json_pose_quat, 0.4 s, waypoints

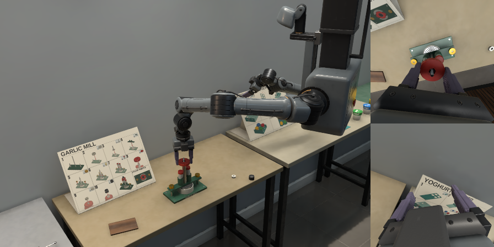R 514 -337 1140, 71 -40 -58, -3 -84 54, 94. L 562 343 997, 1 0 -100, -77 -63 -1, 56. Base. Camera -252 1641 1919, 47 -77 -43, -86 -51 -4
{"right": {"position": [0.514, -0.337, 1.140], "rotation": [0.266, 0.885, 0.093, 0.371], "gripper": 0.094}, "left": {"position": [0.562, 0.343, 0.997], "rotation": [0.003, -0.904, 0.428, -0.006], "gripper": 0.056}, "base": [0.000, 0.000, 0.000]}

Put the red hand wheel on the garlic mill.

{"right": {"position": [0.514, -0.338, 1.140]}, "left": {"position": [0.562, 0.343, 0.990], "rotation": [0.001, -0.902, 0.432, 0.001], "gripper": 0.046}}
